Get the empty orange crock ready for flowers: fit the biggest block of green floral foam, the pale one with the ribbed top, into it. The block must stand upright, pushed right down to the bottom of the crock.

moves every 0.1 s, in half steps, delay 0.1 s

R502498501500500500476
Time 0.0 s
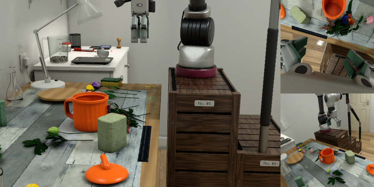C514 R497539586500600501506499600112

R500504496499496502500
R496516487498488504500
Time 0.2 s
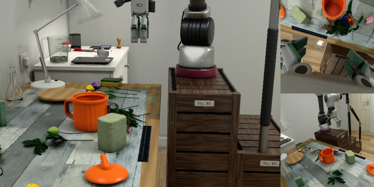C514 R497539585499600500505500600112

R489532469497480505500
R480548451495472509500
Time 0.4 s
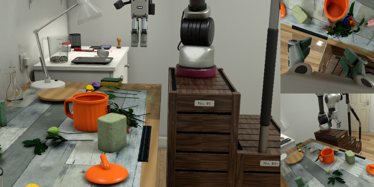C514 R496542583498600500500500600088

R475556440494468511500
R473558434494468511500
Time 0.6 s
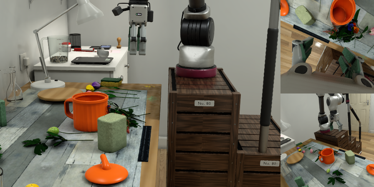C514 R493548577495600498488501599088

R470556428494466511500
R468552423493466510500
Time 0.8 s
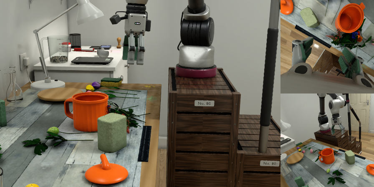C514 R490554570492600496476502597088

R466548422492466512500
R467544420492466512500
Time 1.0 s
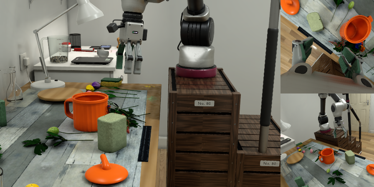C514 R486560561490599493464503593088

R467540420492466512500
R467538424493466510500
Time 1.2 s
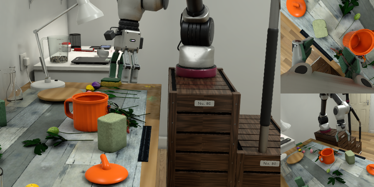C514 R482565553487599489452503588088

R473538434493466510500
R478538446492468512500
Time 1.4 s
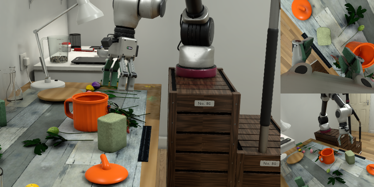C514 R479570545486598486441503581088

R484534462494468512500
R491532478494466512500
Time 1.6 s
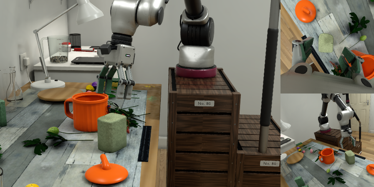C514 R476574539484597482432502573088

R495526488493470510500
R499518497495478506500
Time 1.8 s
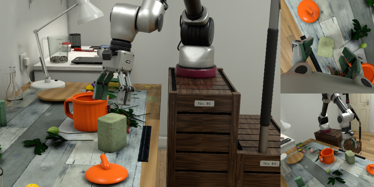C514 R476578537482596478423501564088

R502506501497486505500
R502500501
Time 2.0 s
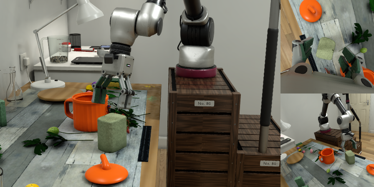C514 R475580537482595476419500559088

hold
R501496503
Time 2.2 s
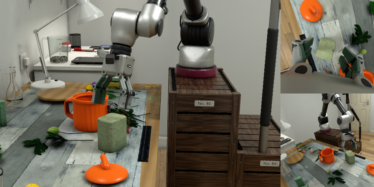C514 R475580537482595475418499557088

hold
hold
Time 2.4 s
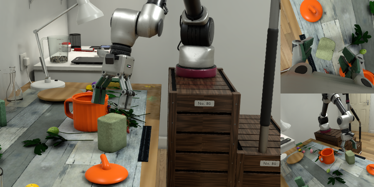C514 R475580537482595475418499557088

hold
R503494504
hold
R504494502
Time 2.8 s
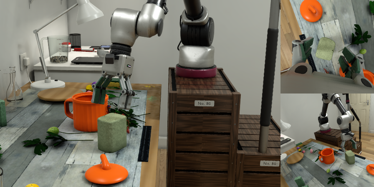C514 R475580537482595475418499558088

R504496502
hold
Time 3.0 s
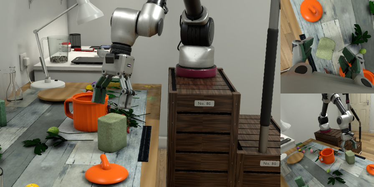C514 R475580537482595475418499558088

R502498501
R502508501498502499500
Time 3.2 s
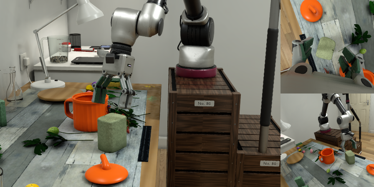C514 R476580537482595475418499558088

R502520501
R502528501
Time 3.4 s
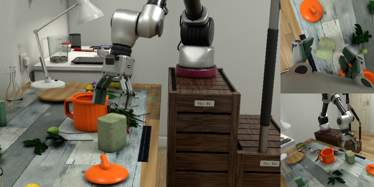C514 R476582537482595475419500558088

R502532501500500500460
R504526502500500500460
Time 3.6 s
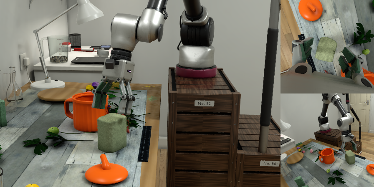C514 R476585537482595475419500558088

R504514502500500500460
R502504501
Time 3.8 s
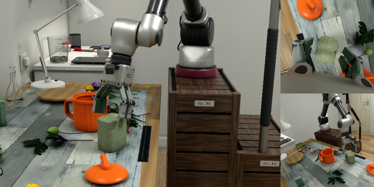C514 R476588537482595475419500558088

hold
R501496503500500500460
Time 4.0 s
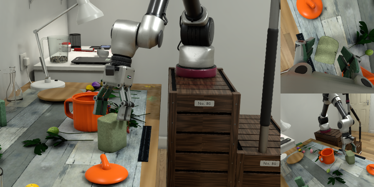C514 R476589537482595475419500558070

R503496504500500500490
R501498503500500500490
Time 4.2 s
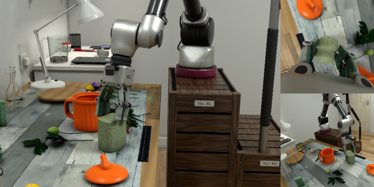C514 R476588537482595475419500558059

R502498501500500500490
R502500501500500500490
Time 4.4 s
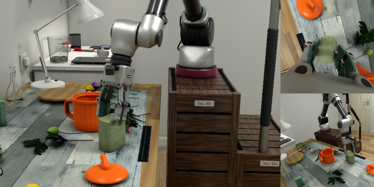C514 R476588537482595475419500558054

R502498501499500502490
R502498501499500502490
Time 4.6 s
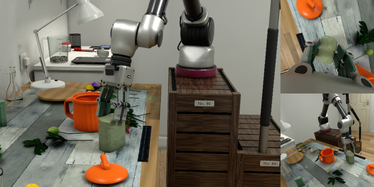C514 R476588537482595475419500558052

R502498501500500500490
R502498501500500500490
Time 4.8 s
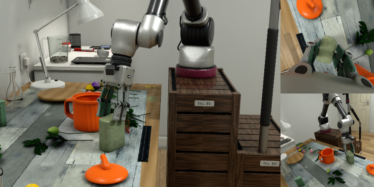C514 R476588537482595475419500558049

hold
R502496501
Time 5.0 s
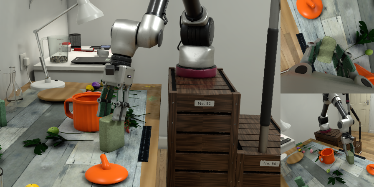C514 R476588537482595475419500558046

R502486501
R502468501
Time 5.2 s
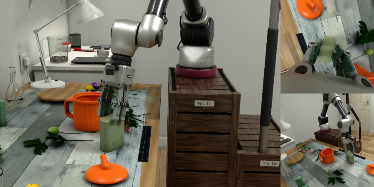C514 R476588537482595475419500558043

R502440501
R501418503500500500496
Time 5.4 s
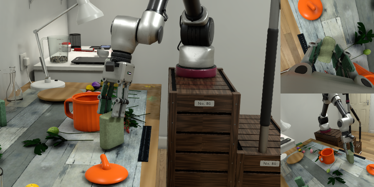C514 R476584537482595475419500558042

R501400503
R502392505
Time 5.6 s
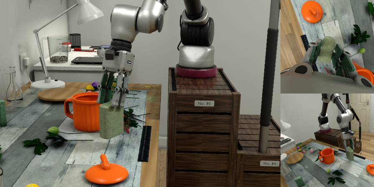C514 R476575537482595475419500558042

R495394518
R485404537
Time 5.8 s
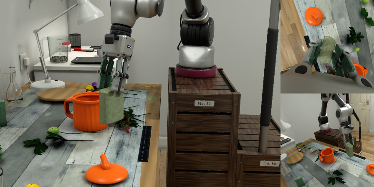C514 R476563538482595475419500558041

R471430564
R461460584
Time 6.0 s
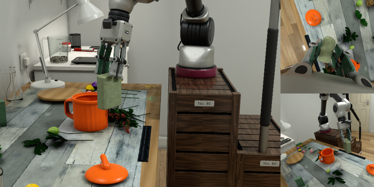C514 R473554543482595475419500558041

R455482596
R456492599
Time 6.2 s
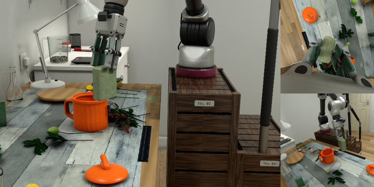C514 R469551552482595475419500558040

R456496599499502502500
R456498594
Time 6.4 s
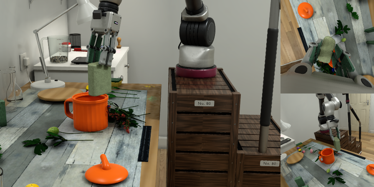C514 R464551563482595474419501558040

R461500584
R469504572
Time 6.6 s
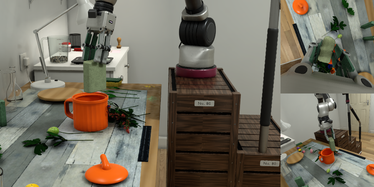C514 R459551573482595474419501559040

R475510557
R481514542
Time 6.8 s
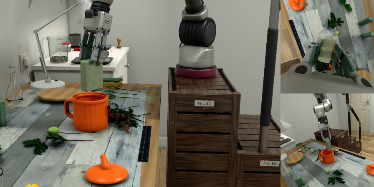C514 R456552580482595474419501559040

R490516524
R499514511
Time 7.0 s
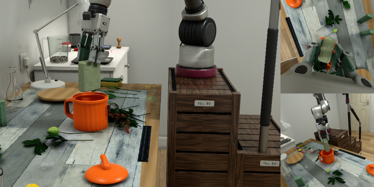C514 R454554584482595474419501559040

hold
hold
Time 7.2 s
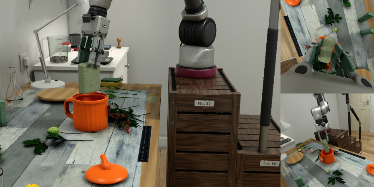C514 R454556584482595474419500559040

hold
hold
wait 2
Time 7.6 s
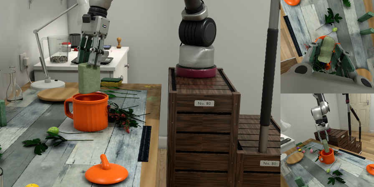C514 R454556584482595475419500559040

R503498499
hold
hold
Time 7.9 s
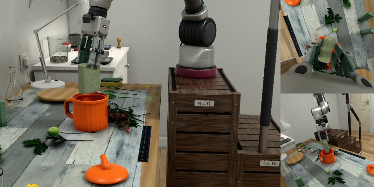C514 R454556584482595475419500559040

R502496501
R502498501
R501510503
R501526503
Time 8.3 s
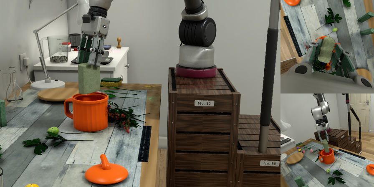C514 R454556584482595475419500559040

R501540503
R502550501
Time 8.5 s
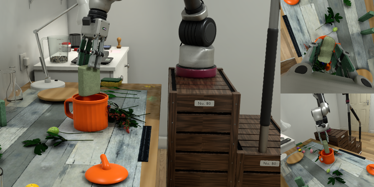C514 R454559584482595475419500559040

R502562501
R502572501
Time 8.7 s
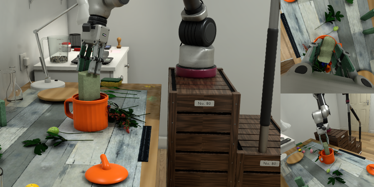C514 R454564584482595475419500559040

R502574501
R501570503
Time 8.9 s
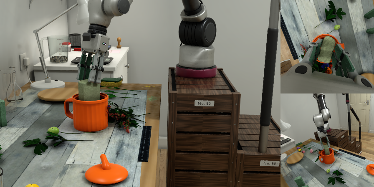C514 R453572584482595475419500559040

R501554503
R502536501
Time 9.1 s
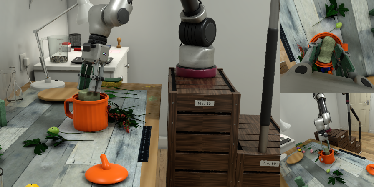C514 R453581584482595475419500559040

R504522502
R504512502500500500526
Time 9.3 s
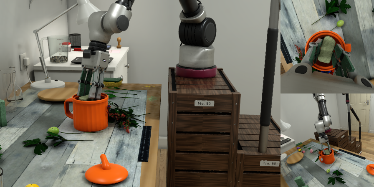C514 R453585584482595475419500559040

R502504501
hold
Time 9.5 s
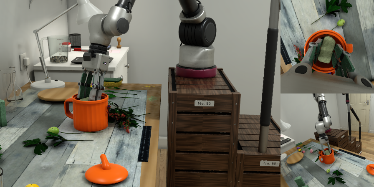C514 R453587584482595474419500559040

hold
hold
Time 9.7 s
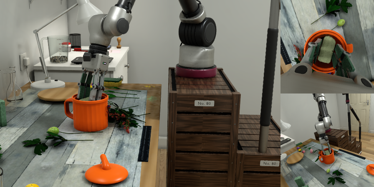C514 R454587584482595475419500559050

hold
hold
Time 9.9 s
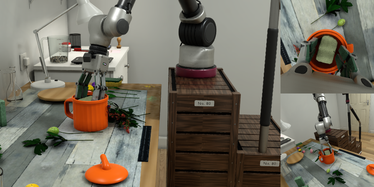C514 R454587584482595475419500559066

hold
R502486501
R502472501
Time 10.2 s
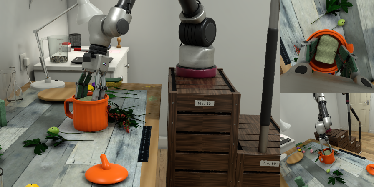C514 R454587584482595475419500559066

R502456501
R504444502502500501540
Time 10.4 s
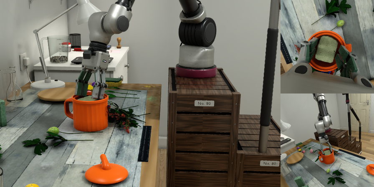C514 R454584584482595475419500559066

R502424501500500500540
R502410501500498500540
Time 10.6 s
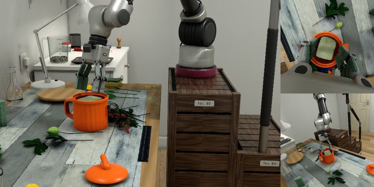C514 R454578584482595475419500559066

R502410501500498500540
R502422501500500500530
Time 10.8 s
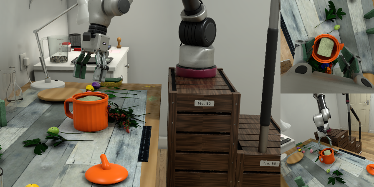C514 R454568584482595475419500558093

R502444501
R502466501
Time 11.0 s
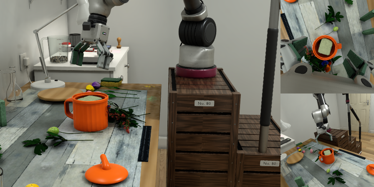C514 R453560584482595475419500558112

R502484501
hold
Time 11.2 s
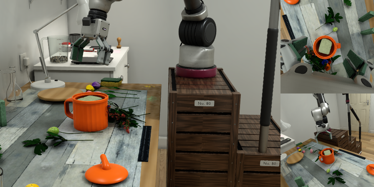C514 R454557584482595475419500558112

hold
hold
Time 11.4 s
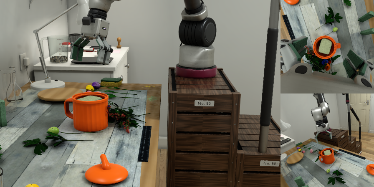C514 R454557584482595475419500558112

R502496501
hold
